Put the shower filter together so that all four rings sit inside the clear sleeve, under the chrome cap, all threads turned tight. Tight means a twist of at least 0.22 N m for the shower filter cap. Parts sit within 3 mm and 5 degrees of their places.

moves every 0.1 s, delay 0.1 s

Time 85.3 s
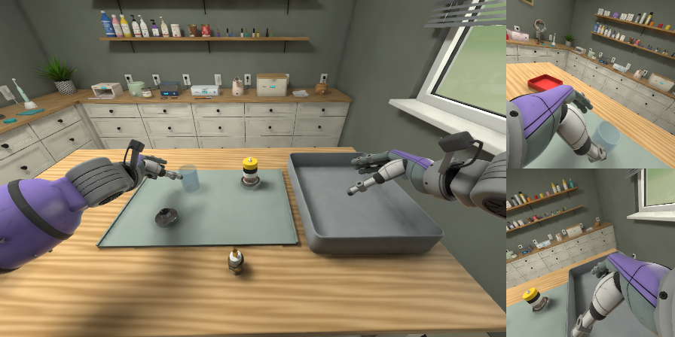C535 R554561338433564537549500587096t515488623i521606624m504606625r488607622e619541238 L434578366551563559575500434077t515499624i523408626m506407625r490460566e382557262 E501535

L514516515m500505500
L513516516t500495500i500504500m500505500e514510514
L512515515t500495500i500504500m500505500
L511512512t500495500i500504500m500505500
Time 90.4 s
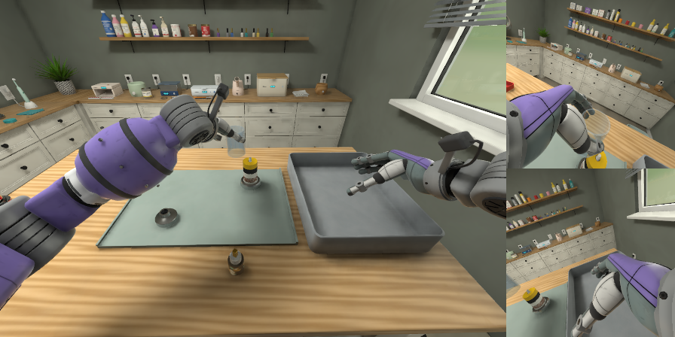C535 R554561338433564537549500587096t515488623i521606624m504606625r488607622e619540238 L481555378560563549563500422050t515489624i523423625m507423625r490457556e413554293 E501535

hold
hold
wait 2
L510500501
L521501503
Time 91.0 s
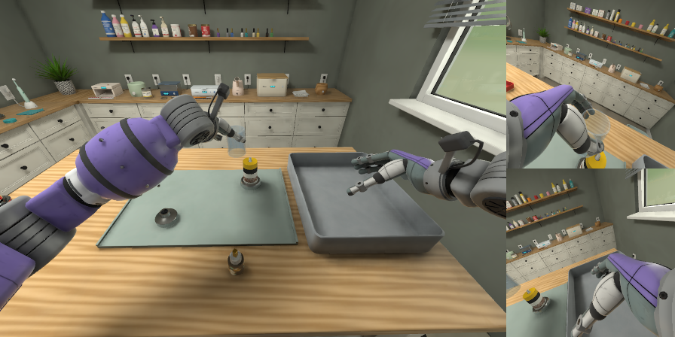C535 R554561338433564537549500587096t515488623i521606624m504606625r487607622e619540238 L482555378560563549563500422050t515489624i523423625m507423625r490457556e413554293 E501535

L525506504
L522512503
L513517501
L504518500e501507497
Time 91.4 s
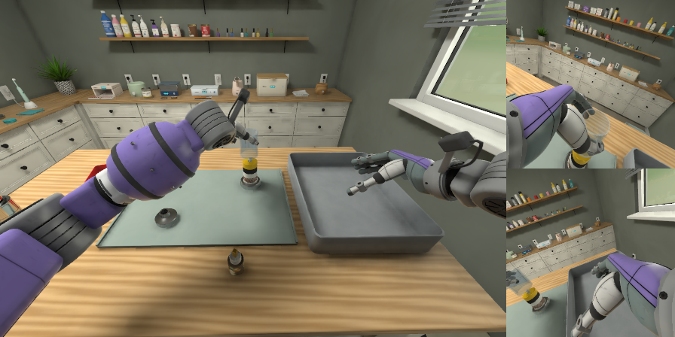C535 R554561338433564537549500587096t515488623i521606624m504606625r488607622e619540238 L492559379560563549563500422050t515489624i523423625m507423625r490457556e420556296 E501535

L500516500e497505497
L500514500
L500514500
L500513500
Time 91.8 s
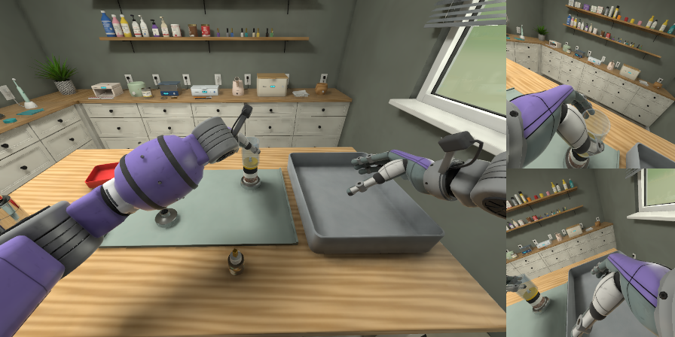C535 R554561338433564537549500587096t515488623i521606624m504606625r488607622e619540238 L492566379560563549563500422050t516489624i523423625m507423625r490457556e421559295 E501535

L500514500
L500514500
L500512500
L500513500
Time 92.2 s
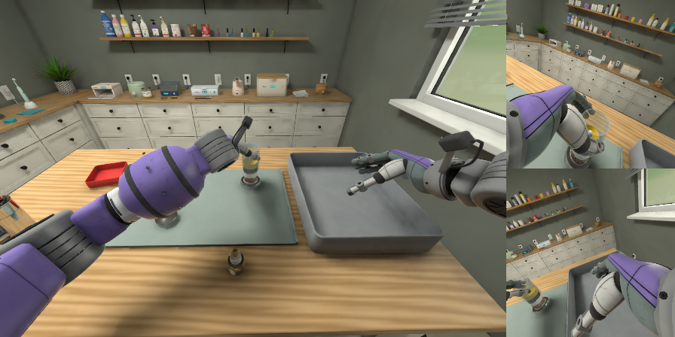C535 R554561338433564537549500587096t515488623i521606624m504606625r487607622e619540238 L492572379560563549563500422050t516489624i523423625m507423625r490457556e421562293 E501535

L500513500
L500513500
L500513500e498503497
L500513500
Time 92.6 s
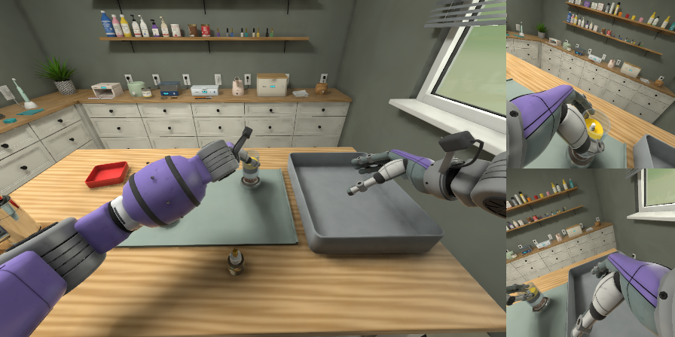C535 R554561338433564537549500587096t515488623i521606624m504606625r488607622e619540238 L492578379560563549563500422050t516489624i523423625m507423625r490457556e421565292 E501535

L500512500
L500512499
L500507500
L500502500
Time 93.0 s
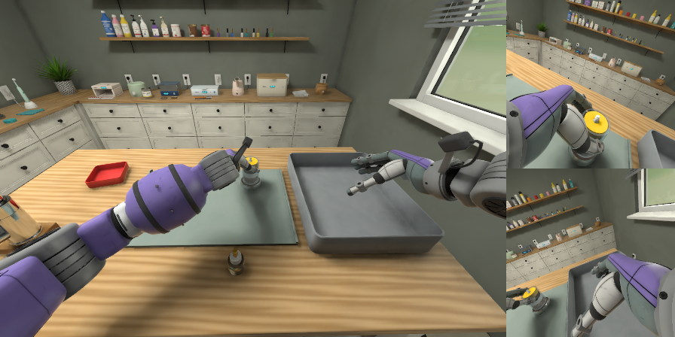C535 R554562338433564537549500587096t515488623i521606624m504606625r488607622e619541238 L492583379560563549563500422050t516489624i523423625m507423625r490457556e421567291 E501535

hold
hold
Lt499481497i500508499r500499499
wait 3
Ri501500500r500492501
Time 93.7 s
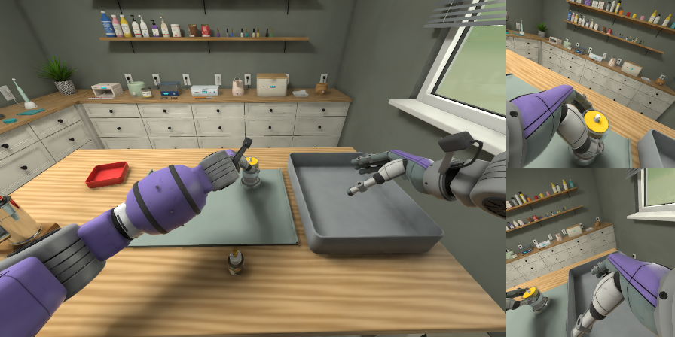C535 R554562338433564537549500587096t515488623i521606624m504606625r487607622e619541238 L492583379560563549563500422050t516489624i524423625m507423625r490457555e421567290 E501535

Ri502500500m501500500r500462496
Rm502500500r502437471
Ri502500500r502445450
Rr503470453
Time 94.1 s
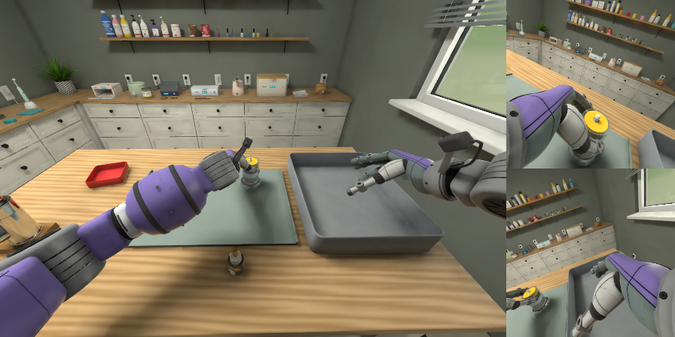C535 R554562338433564537549500587096t515488623i523606624m505606625r488555608e619541238 L492583379560563549563500422050t516489624i524423625m507423625r490457555e421567290 E501535

Rr501494471
hold
Rr500501495
R494500503500501499500t500501500i500497501 Lt500490499i499504500m500504499
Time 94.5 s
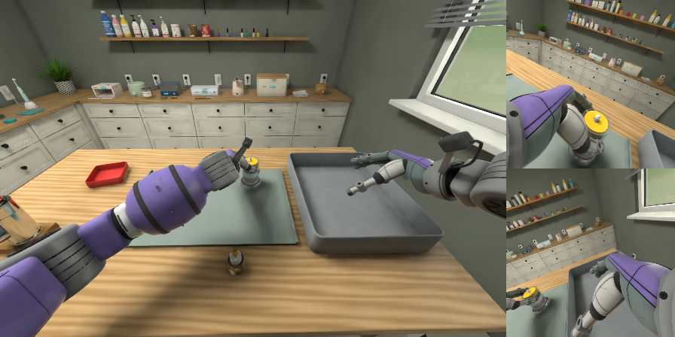C535 R554562338433564537549500587096t515488623i524605624m506606625r490540568e619541238 L492583379560563549563500422050t516489624i524423625m507423625r490457555e421567290 E501535

R483500509500503499500t500507502i500494502m500496501r500500498 L499501500t501500500i500501500m500501500
R471501516501506499500t500502501i500497501m500498500r500500499 L498501500t500501500i500499500m500499500
R461502522501508498500t500502501m500497500 L498500499t500502500i500499500m500499500
R455506525501509498500 L499500499t499501500i500497500m500497500
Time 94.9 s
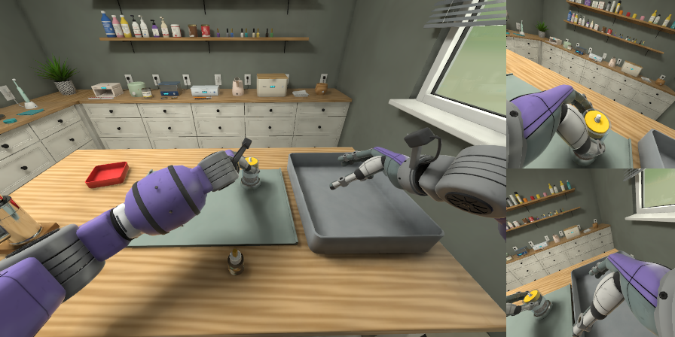C535 R545562343436565542554499584096t515491624i524601626m506604626r490540566e615550247 L491583379560563549563500422054t517491624i524422625m507422625r490457555e420567290 E501535

R453511526502510498500e454534553 L499500499t499502500i500497500m500497500
R455517524502510498500 L494497495t499507500i500490500m500490500r500502504
R458523521502510498500 L487491490t499510500i500487500m500487500r500503506
R461529519502510498500 L479486484499501501500t499506500r500502507
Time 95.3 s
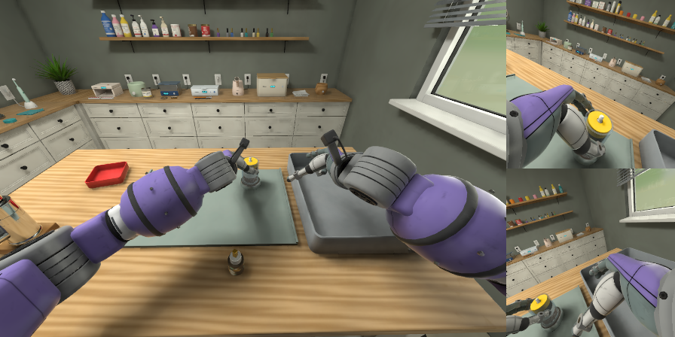C536 R525568354445566552566495575096t515491624i524602625m506603625r490540566e596566270 L490582377560563549563500422065t516495624i524415626m507415625r490458557e419567289 E501535

R465534518501509498500e457521518 L471485478498501502500r500501506e468490488
R466538518501509498500e458519514 L468489476496501506500i499499500r500500505e467486488
R467538517502510498500e457518511 L469496479493503511500m499500500e473484491
R471535515502509498500e460515508 L470501481491504513500r500500502e478483493
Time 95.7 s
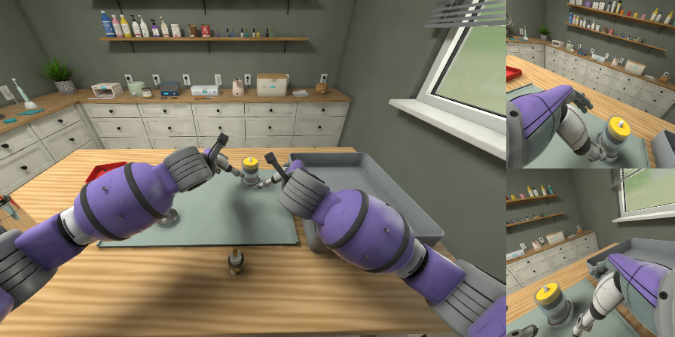C535 R510583363455566560575492565096t515491624i524602625m506603625r490540566e576576279 L477577368557569545562501421077t515499624i524407626m507407625r490459565e407564285 E501535

R477528512501507499500e468510505 L470503481490503514500e480483493
R486518507500504499500 L470504481490503515500
L471505482490504515500
R499502500 L471505482489504515500
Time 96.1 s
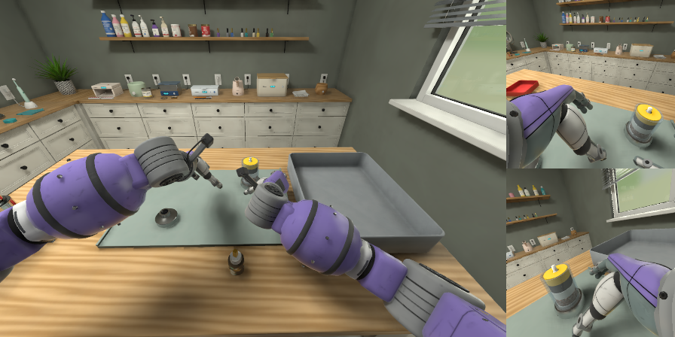C535 R502593367462566564580489558096t515491624i524602625m506603625r490540566e562580282 L463579359542585532558502418077t515499624i523407626m506407625r490459566e398557281 E501535

L471505482489503515500
R500500500 L471505482490503514500
L471505482490503514500
L471506482490503514500e490488493
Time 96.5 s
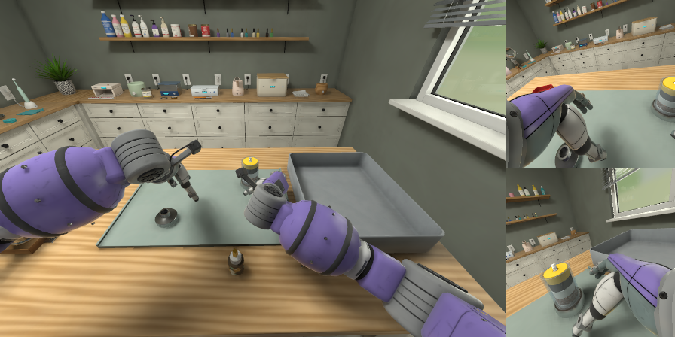C535 R502593367462566564580489558096t515491624i524602625m506603625r490540566e562580282 L449582351523596516553502415077t515499624i523407626m506407625r490459566e392552278 E501535

L473506483491503514500e490488493
L476505485492503512500
L480504487493502510500
L487502492495501506500
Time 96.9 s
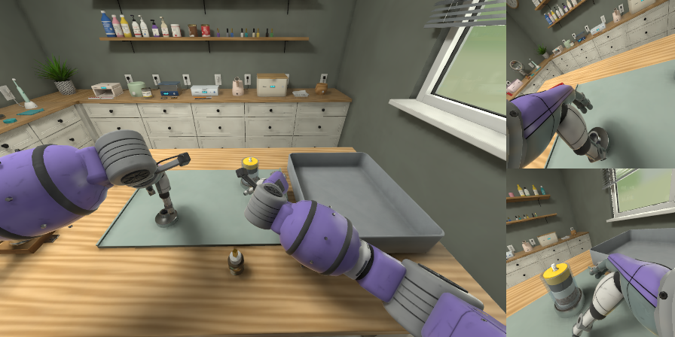C535 R502593367462566564580489559096t515491624i524602625m506603625r490540566e562580282 L437585343504600503549501413077t515499624i523407626m506407625r490459566e387547275 E501535

L495501497
L499501500499500501500
hold
L501500500
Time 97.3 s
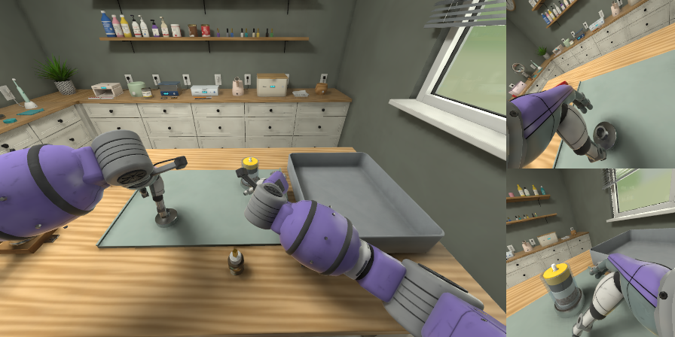C535 R502593367462566564580489558096t515491624i524602625m506603625r490540566e562580282 L435585341500600500548500412077t515499624i523407626m506407625r490459566e386547274 E501535

hold
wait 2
R495506508t500506500i500496500m500495500 L500509500t500495500i500504500m500505500
R489511516 L500518500
R486511519t500505500i500496500 L499523500t500495500i500504500m500505500
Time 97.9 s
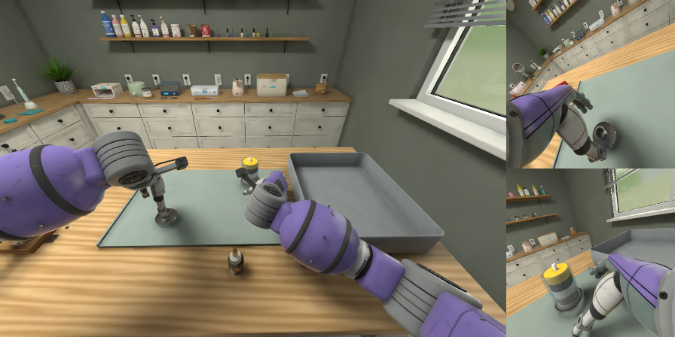C535 R501594369462566564580490558094t515492624i524601626m506602625r490540566e560580282 L435587341500600500548500413075t515499624i523408626m506408625r490459566e387547274 E501535

R486509518t500505500i500496500m500495500 L500522500t500495500i500504500m500505500
R486510517t500506500i500496500m500495500 L500521500t500495500i500504500m500505500
R487510517i500496500 L500519502t500495500i500504500m500505500
R493509512t500505500i500496500m500495500 L500512503t500495500i500504500m500505500
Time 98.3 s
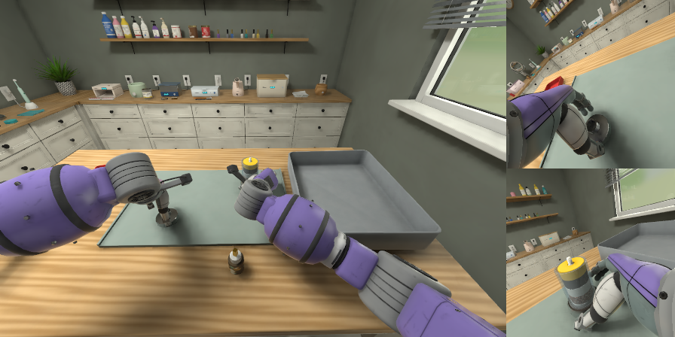C535 R495597378462566565580489558080t515500624i524595626m506595625r490540566e552579286 L435596342500600500548500413063t515492624i523414626m506415625r490459566e387551274 E501535

Rt500505500i500496500m500495500 Lt500495500i500504500m500505500
Rt500505500i500496500m500495500 Lt500501500i500504500m500505500
Rt500505500i500496500m501495500 Li500505500m500505500
Rt500505500i500496500m501495500 Lt500502500i500505500m501500500
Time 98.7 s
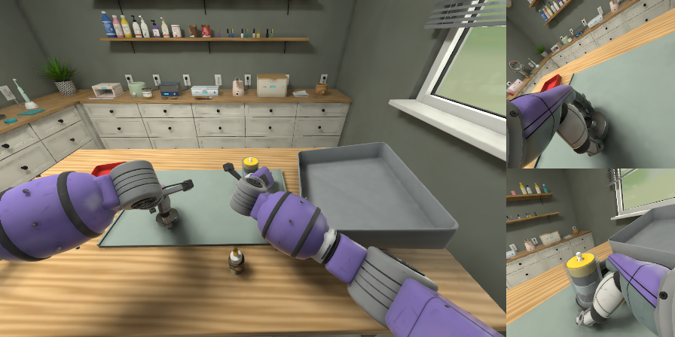C535 R493598380462566565580489559069t515506624i524590626m506590625r490540566e549578287 L435599341500600500548500412054t515488624i523418626m506420626r490459566e387552273 E501535

Rt499500500i500496500m501500500 Li500505500
Rt500499500i500496500 Lt500499500i501500500m500501500
Ri500496500 Lt500492500i500503500m500505499r500500499
Ri500496500 Lt501485499i500505499m499508498r500500497
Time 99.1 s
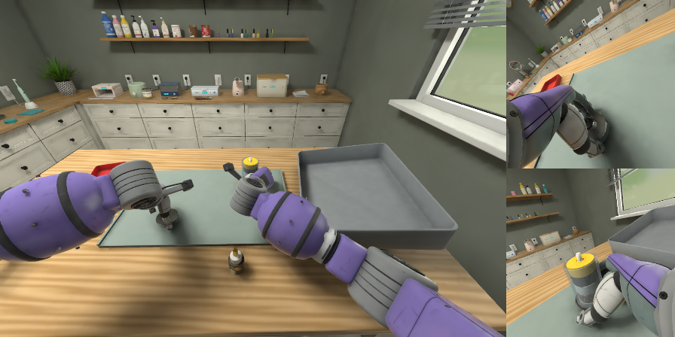C535 R493598380461566565580489559066t515507624i524585626m507589626r490540566e549578287 L435599341500600500548500413055t515491624i524422626m507420626r490459566e387552273 E501535

Ri500496500m499500500 Lt501480498i499509499m500509498
Ri500495500 Lt501482498r500500497
Ri500495500 Lt501481498i499510499m500510498r500500497
Ri500499500
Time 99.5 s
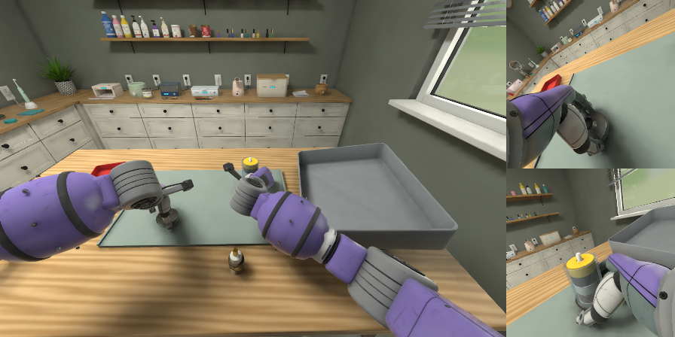C535 R493597380461566565580489559064t515506624i524581626m506589626r490540566e549578287 L435599341500600500548500413051t515488624i524422626m506423625r490459563e387552273 E501535

Rt500507500i500498499m500497499 Lr500500497
Rt500514500i499495499m500493499r500500497 Lr500500497
Rt501519499i499492499m500491499
Ri499492499r500500497 L500501503r500499497
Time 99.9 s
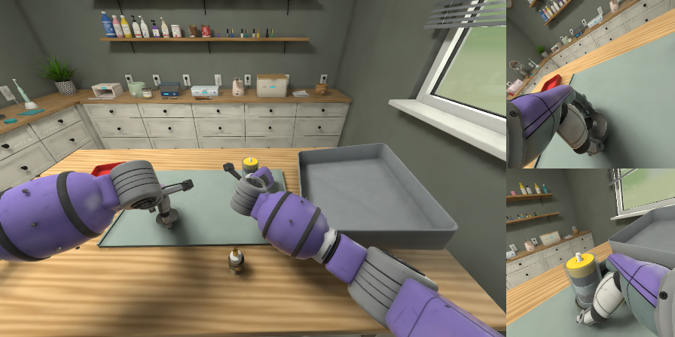C535 R493598380461566565580489559061t515508624i524579625m506588625r490540565e549578287 L435599341500600500548500413051t515489624i524423626m506423625r490459559e387552273 E501535

Rt500518498i499490499m500490499r500500497
R502504501
Rr500500497 Lr500499499
Rr500501497 L501501502
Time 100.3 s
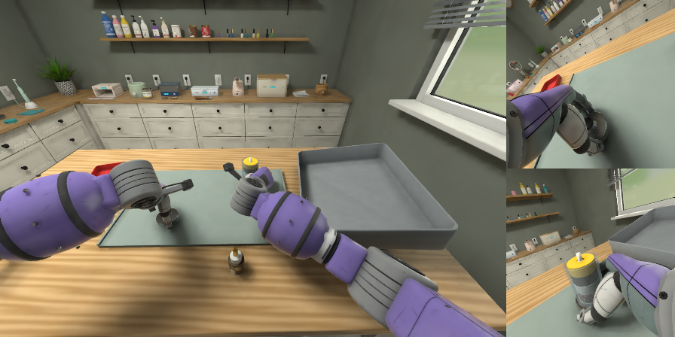C535 R493598380461566565580489559059t515509624i524579625m506587625r490540561e549578287 L435599342500600500548500412051t515489624i524423626m506423625r490458556e387552273 E501535

hold
Rt501528496i499486498m500486498r500501498 L501494502
Rt502536493i499482497m500482497r500501498 L501481502
Rt502537493 L502468502500499500500e500486506
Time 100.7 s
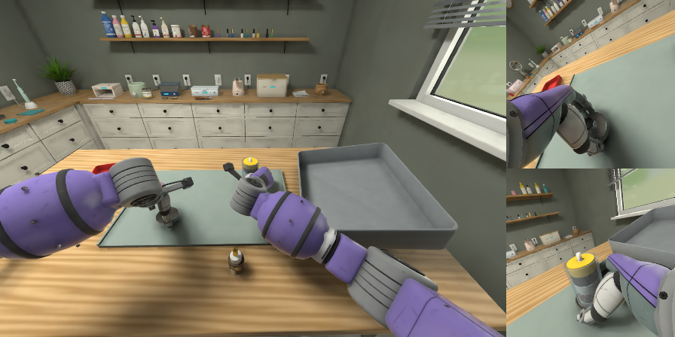C535 R493598380461566565580489559058t516509624i524578625m506587625r490541558e549578287 L435596342500600500548500413051t515489624i524423626m506423625r490458556e387552273 E501535

Rt502538491i498481496m500480496r500501499 L503457502500496500500e503482511
R503502495r500501499e506501499 L505451503500494500500e508482515
R505499486e511503496 L507448504499492500500e512482519
R506498476t502536492i498482497m500481497e515507492 L508448503499491500500e514475520
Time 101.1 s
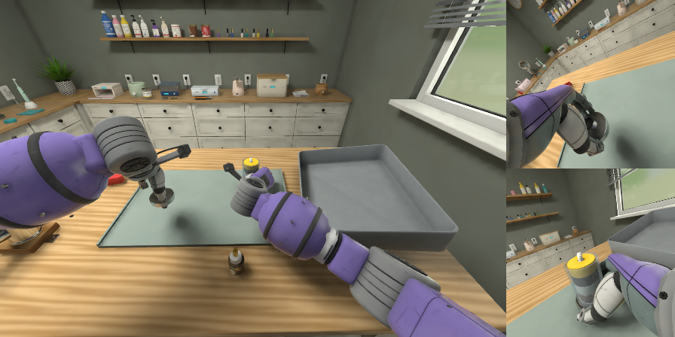C535 R494597378462566565581489558057t516510624i524577625m506587625r490543556e550578286 L436577342500600500554500416051t515489624i524423626m506423625r490458556e389545277 E501535

R507497471t501534493i498483497m500482497e516509489 L508448501500491500500e513464518
R506498468t501532494i498484497m500483497e516510488 L508448501500492500500e513456515
R506500467t502530495i498486498m500484498e516510487 L508447502500491501500e514452513
R506502471t502528496i498487498m500485498e514509487 L513450503499491501500e519450511
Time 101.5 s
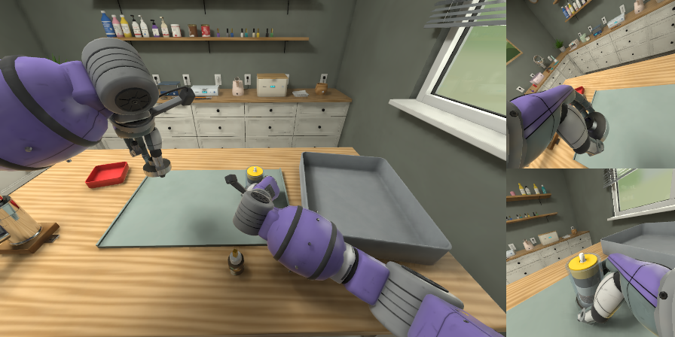C535 R496597365462566564580489558057t514510624i524577625m506587625r490543556e557582282 L440554343500600500565500424051t515489624i524423626m506423625r490458556e394531285 E501535

R505504477t503526496i498488498m500486498e510508489 L521454505500491500500e525448510
R503505484t502526496e507506492 L530462508500491500500e533452511
Re503503496 L540473511500492500500e542458513
Rt500529495i498485497m500484498 L546485512500492500500e548464512
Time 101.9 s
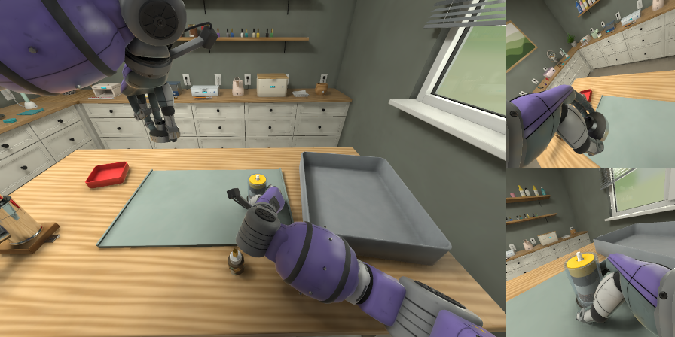C535 R498598356462566565580489558058t517510624i524578626m506587625r490543556e562585277 L451535346500600500575500434051t515489624i524423626m506423625r490458556e406509290 E501535

Rt500531494i498484497m500483497 L549496512500492500500e552470510
Rt500532494 L549507512501491500500e554478509
L544519512501491500500e551489508
R500503499 L538530511501491500500e544502509
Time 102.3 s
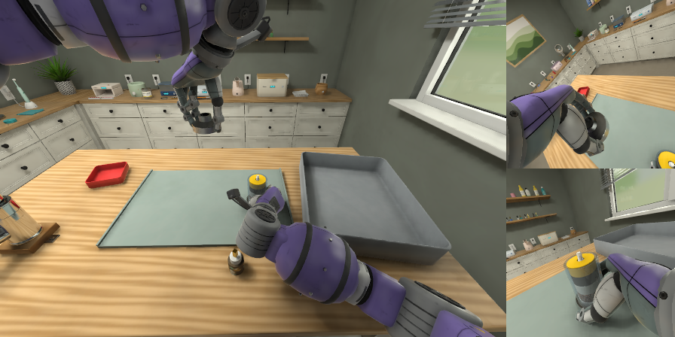C535 R498598356462566565580489558057t517510624i524577625m507587625r490543556e561585277 L472536351500600500583500445051t515489624i524423626m506423625r490458556e428495294 E501535

L529539508500492500500e533517512
L522545505500492499500e524523512
L515549504501492500500
Rt499531494 L511544502501493500500
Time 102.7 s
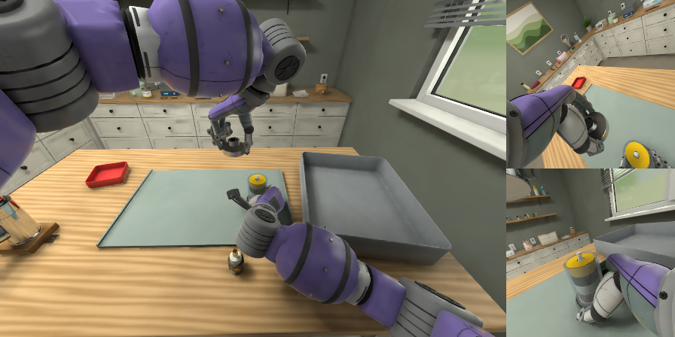C536 R498598356462566565580489558057t517510624i524577625m507587625r490543556e561585277 L484553354500600500590500456051t515489624i524423626m506423625r490458556e445501299 E501535

L508536501500494500500
L505521501500496500500
L502509501
hold
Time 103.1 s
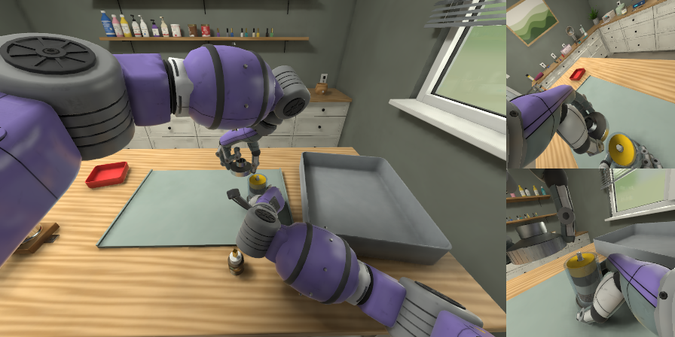C536 R498598356462566565580489558057t517510624i524577625m507587625r490543556e561585277 L487567355500600500593500464051t515489624i524423626m506423625r490458556e450510302 E501535

hold
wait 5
L500500499
L500499498
Li498509498m500508498r500499500
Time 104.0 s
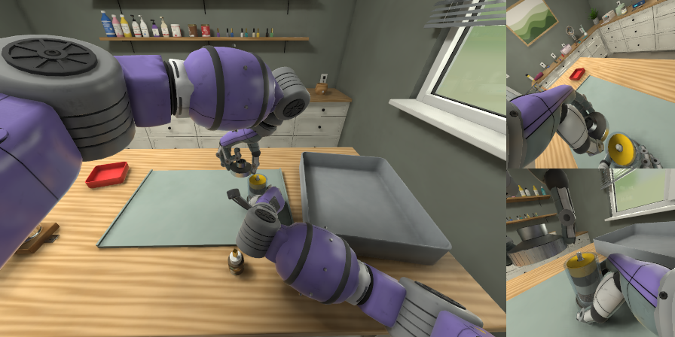C535 R498598356462566565580489558057t517510624i524577625m507587625r490543556e561585277 L487567355500600500593500464051t515489624i524423626m506423625r490458556e450510302 E501535

Rt498530495m499484498
hold
Lt502480497i499510498m500509498
L502500500t502478497i499511498
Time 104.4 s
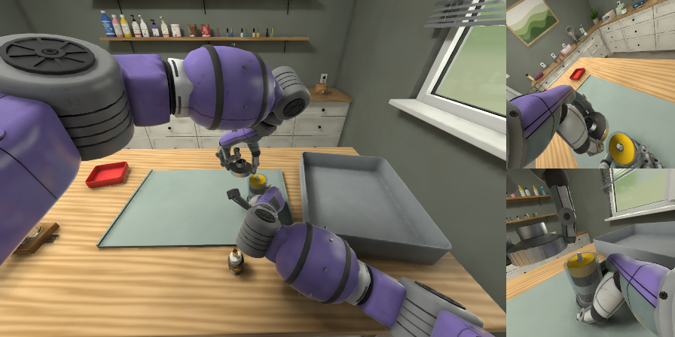C535 R498598356462566565580489558057t516510624i524577625m506587625r490543556e562585277 L487567355500600500593500464051t515489624i523423625m506423625r490457556e450510302 E501535

L511501501m500510498
L521502502
L526505503t501479497
L523508503
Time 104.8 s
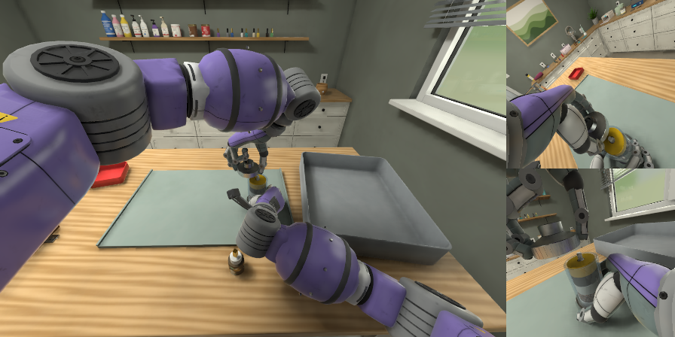C535 R498598356462566565580489558057t516510624i524577625m506587625r490543556e562585277 L493567355500600500593500464050t516489624i523423625m506423625r490457556e455511302 E501535

Re500501499 L514510502e513515501
L505511501e502516502
Rt498531494 L500510500
L500508500t501480497i499510499m500509498
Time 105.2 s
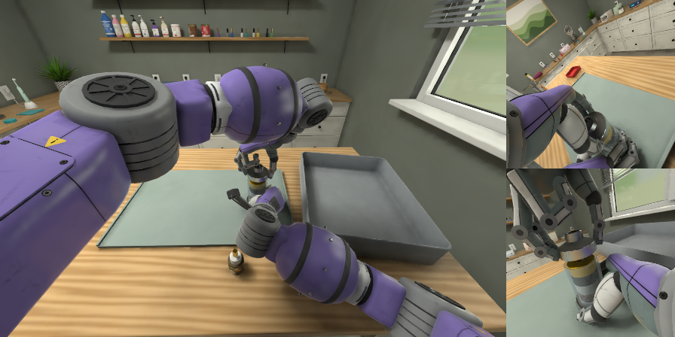C536 R498598356462566565580489558057t516510624i524577625m506587625r490543556e561585277 L498572356500600500593500464050t516489624i523423625m506423625r490457556e462518302 E501535

L500504500
L500501500
hold
Lt500481497
Lm501508498
Lt500482498
Li499509498
hold
L500501500500504500500e494502501
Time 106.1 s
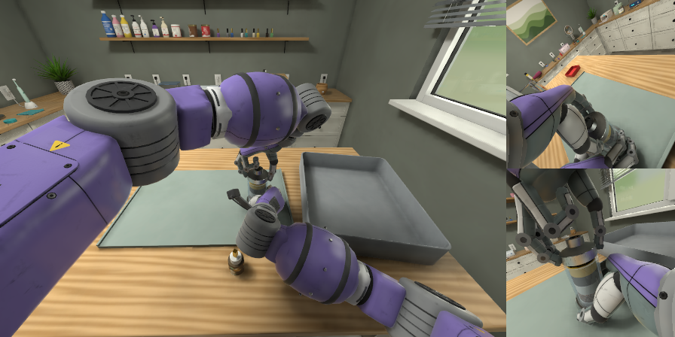C535 R498598356462566565580489558057t516510624i524577625m506587625r490543556e561585277 L498574356500600500593500464051t516489624i523423625m507423625r490457556e462519303 E501535

L500501500500523500500e475500504
L500500501500543500500
L500500500500552499500
L500500500500554499500
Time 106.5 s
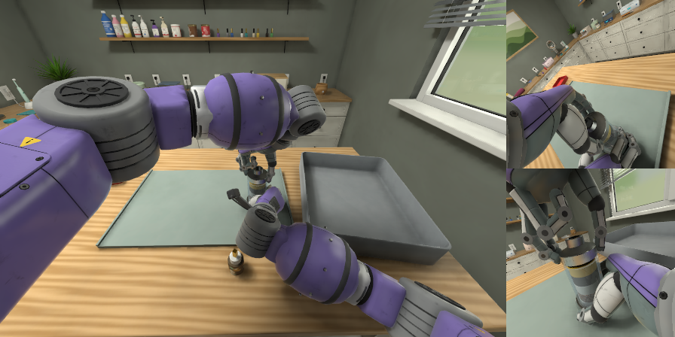C535 R498598356462566565580489558057t516510624i524577625m506587625r490543556e561585277 L498574356500600500576500435051t515489624i523423625m507423625r490457556e451518304 E501535

L500500500500554500500
L500500499500553500500
L499500499500553499500e458505491
L499501500500553499500
